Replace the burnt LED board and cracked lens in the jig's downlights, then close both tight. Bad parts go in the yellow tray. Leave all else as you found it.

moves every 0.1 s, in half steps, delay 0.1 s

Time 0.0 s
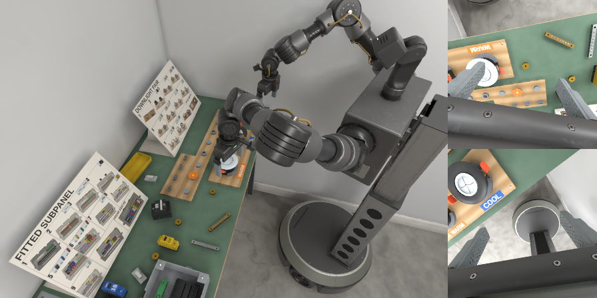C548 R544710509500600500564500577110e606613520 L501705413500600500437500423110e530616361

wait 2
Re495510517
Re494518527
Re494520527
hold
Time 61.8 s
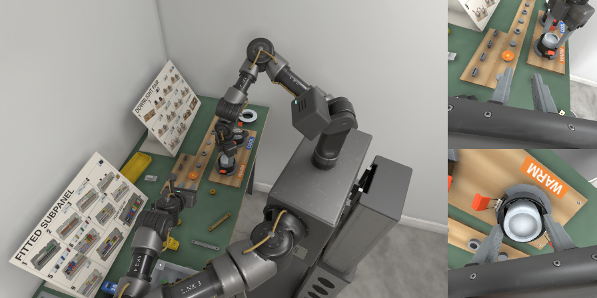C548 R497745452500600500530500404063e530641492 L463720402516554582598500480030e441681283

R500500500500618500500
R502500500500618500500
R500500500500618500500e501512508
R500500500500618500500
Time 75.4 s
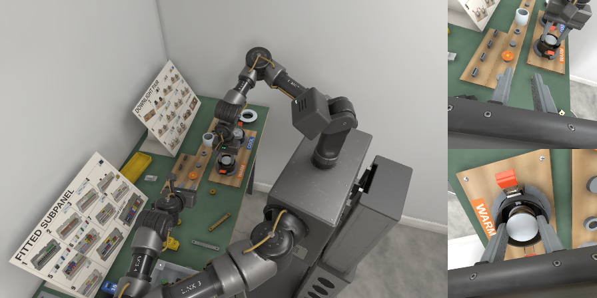C548 R497747452500600500404500528045e530652497 L463720402516554582598500480030e441681283

R500458500
R500448500
R500446500
R500452500498498498500
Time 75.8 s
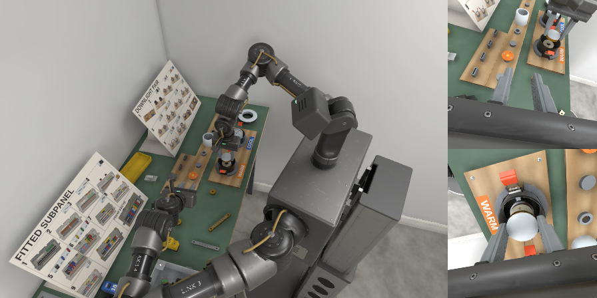C548 R497739452499600500404499528045e532645497 L463720402516554582598500480030e441681283

R500470500
R500488500
hold
hold
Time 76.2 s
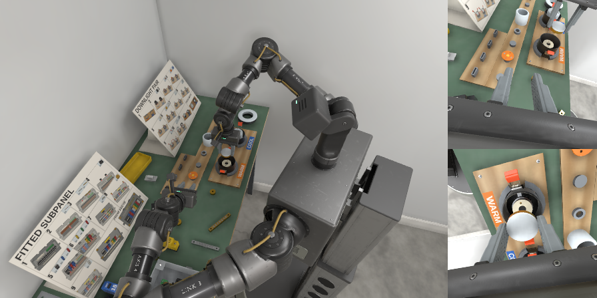C548 R497733452501600499404501528045e533643497 L463720402516554582598500480030e441681283

hold
R484500514
R463500529
R440500545e493500493
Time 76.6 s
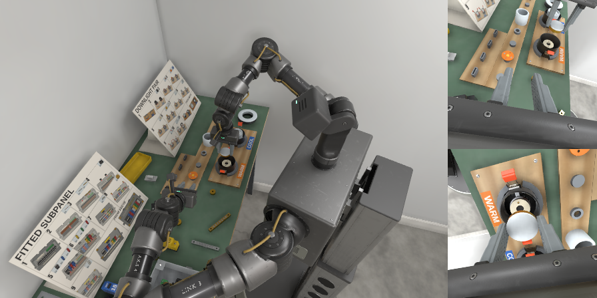C548 R494733455501600499404501527045e533643497 L463719402516554582598500480030e441681283

R426500557502502502500e488502488
R415498564e482504483
R417502564e475510478
R426524557502500502500e471520477
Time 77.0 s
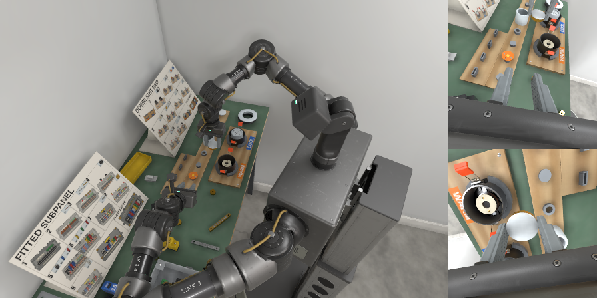C548 R478733467501600499404501528045e530644494 L463720402516554582598500480030e441681283

R442548546e470538483
R465570527e473552492
R484576512e480554499
R495566503e488544502
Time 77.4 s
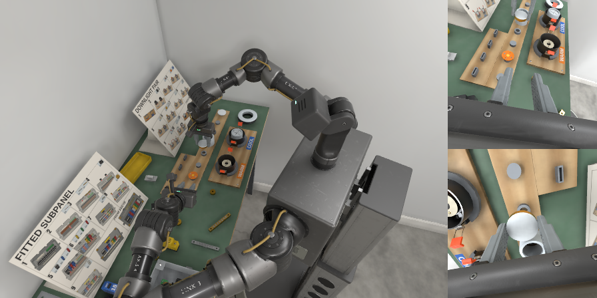C548 R470746473500600500404500528045e524653491 L463720402516554582598500480030e441681283

R500544502
R500530500
R502524500
hold
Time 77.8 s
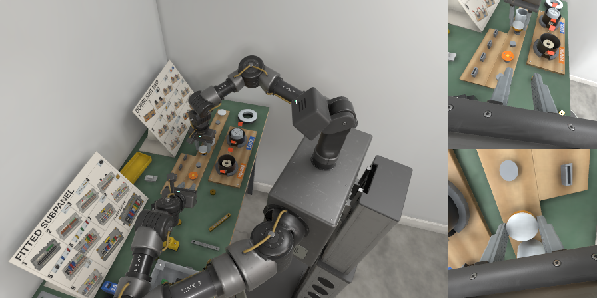C548 R470753473500600500404500528045e523658491 L463720402516554582598500480030e441681283

R500504500
hold
hold
R500500500500500500510
R500500500500500500509
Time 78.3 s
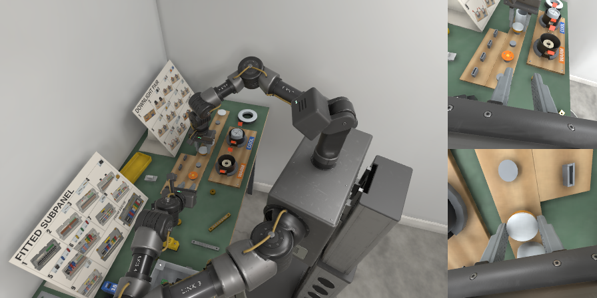C548 R470754473500600500404500528049e523659491 L463720402516554582598500480030e441681283

hold
hold
R502492498
R502478498
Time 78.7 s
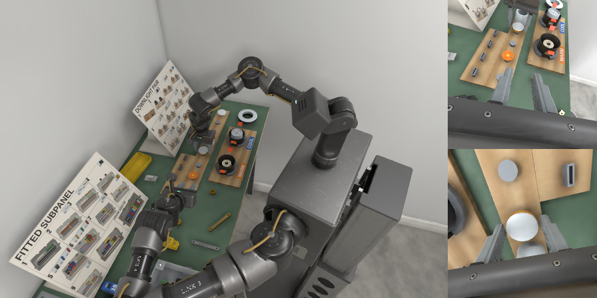C548 R470753473500600500404500528054e523658491 L463720402516554582598500480030e441681283

R502456498
R505434497
R521426485
R544440466
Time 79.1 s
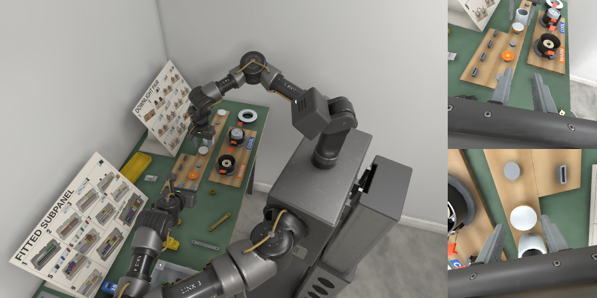C548 R471742472499600500404499528054e526651492 L463720402516554582598500480030e441681283

R564462451e530462517
R578484441
R585496436500500500493
R584502438
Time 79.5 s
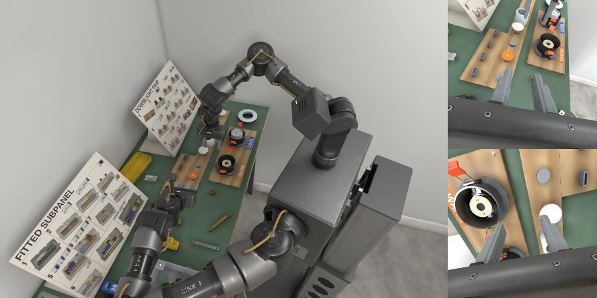C548 R486737461499600501404499528054e531646496 L463720402517554582598500480030e441681283

R571506446
R553512460
R532514475
hold
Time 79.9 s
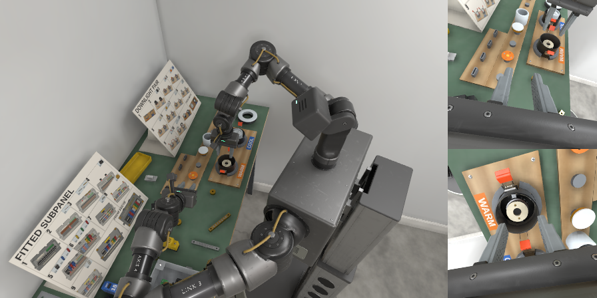C548 R497739453499600501404498528047e532647497 L463719402516554582598500480030e441681283

R505504497
hold
hold
hold
R500514500
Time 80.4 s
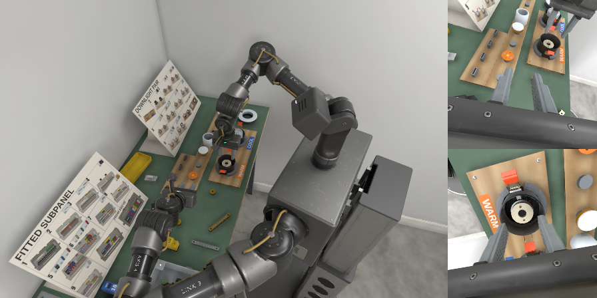C548 R497739452499600500404499528047e532647497 L463720402516554582598500480030e441681283

R500528500e490514496
R500534500
R500530500
R500528500
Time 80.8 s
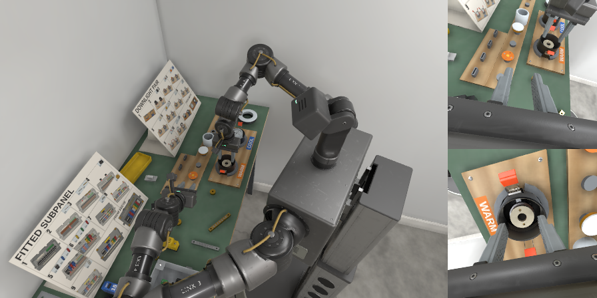C548 R497745452499600500404499528047e530650497 L463720402516554582598500480030e441681283

R500526500
R500526500
R500524500
R500516500
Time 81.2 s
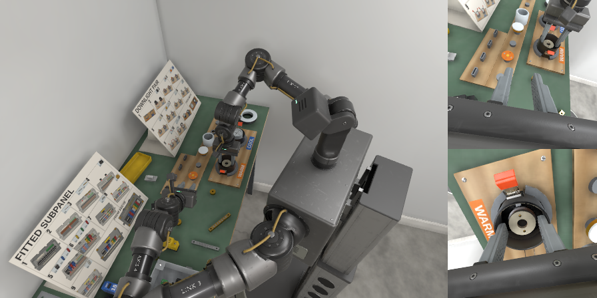C548 R497750452499600500404499528047e529655497 L463720402516554582598500480030e441681283

hold
hold
R502500500500500500497
hold
hold
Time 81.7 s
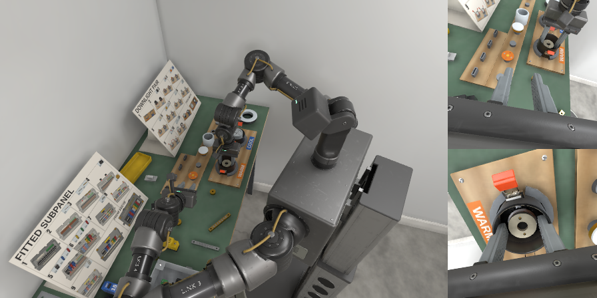C548 R497751452499600500404499528046e529655497 L463720402516554582598500480030e441681283

R500500500500500500497
R500498500500500500497
hold
R500500500500500500497
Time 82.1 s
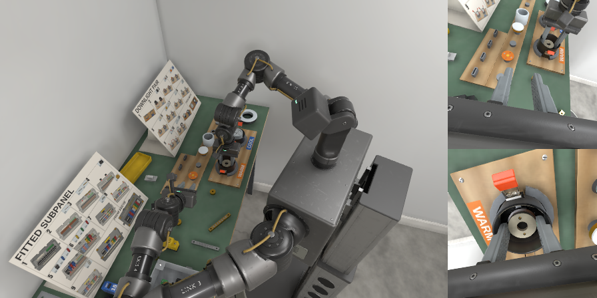C548 R497751452499600500404499528041e529655497 L463720402516554582598500480030e441681283

hold
R500500500500500500497
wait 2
R500486500
R500472500
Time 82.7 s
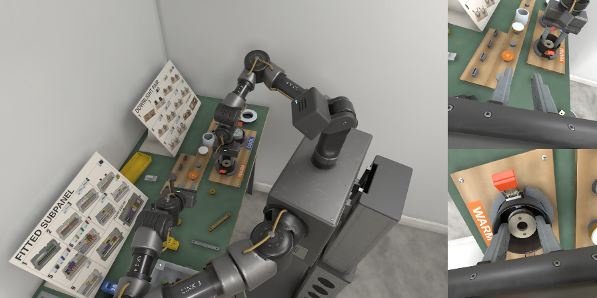C548 R497751452499600500404499528041e529655497 L463720402516554582598500480030e441681283

R496452501
R488442500
R459442504
R428454507500500498500e485466467
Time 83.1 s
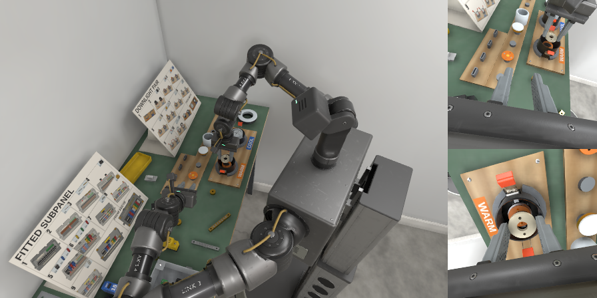C548 R494740452499600500404499528041e530648496 L463719402516554582598500480030e441681283

R401474509
R389492509
R393514510
R405532510
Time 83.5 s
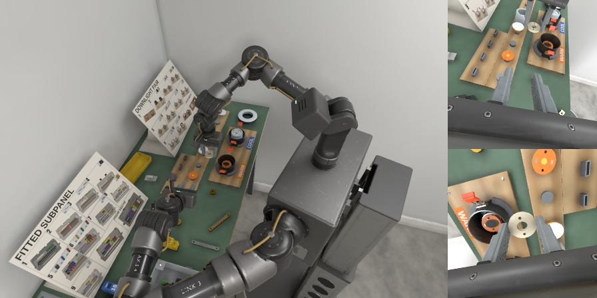C548 R473737454501600500404501528041e522647485 L463720402516554582598500480030e441681283

R438560507
R469578503
R491574503
R498554502
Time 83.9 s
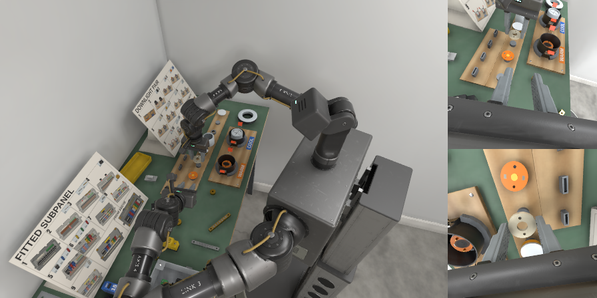C548 R464750455501600500404500528041e516658480 L463720402516554582598500480030e441681283

R502538500
R502526500e498510500
R500514500
R500504500
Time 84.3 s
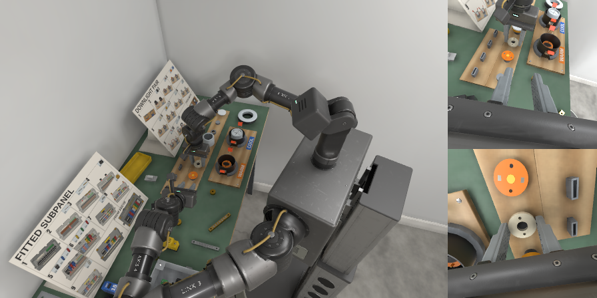C548 R465756455500600501404500528041e515661480 L463720402516554582598500480030e441681283

R500502498498498500500
hold
R502502500
hold
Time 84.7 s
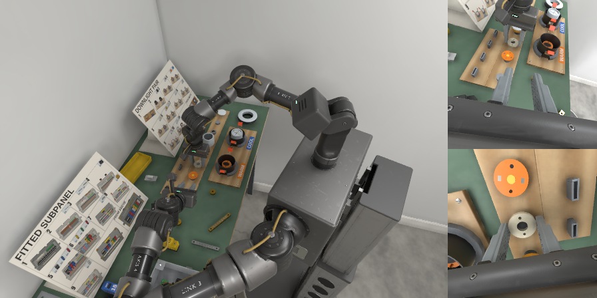C548 R465756455500600500404500527041e515661480 L463720402516554582598500480030e441681283

R502502500500502500509
hold
hold
hold
R500490500
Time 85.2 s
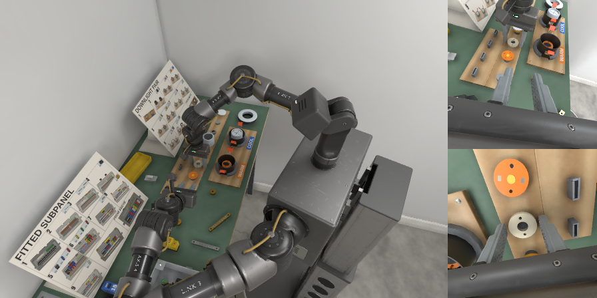C548 R465756455500600500404500528050e515661480 L463720402516554582598500480030e441681283

R500476500
R500454500
R504434501
R518424499
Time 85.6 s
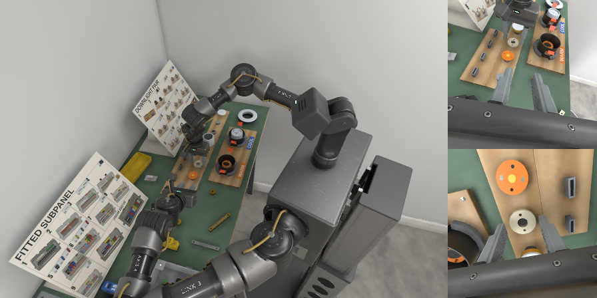C548 R465750455500600500404500528050e516655480 L463720402516554582598500480030e441681283

R541428496
R570448495
R592474492e545472549
R607492490500500498497e547482552
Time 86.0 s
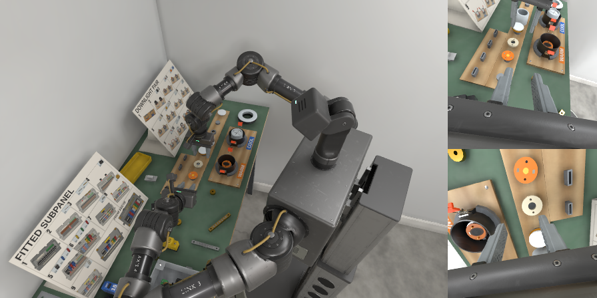C548 R475737454499600500404499528050e524647488 L463720402517554582598500480030e441681283

R605500490e543488547
R590506492
R568512492
R539514496
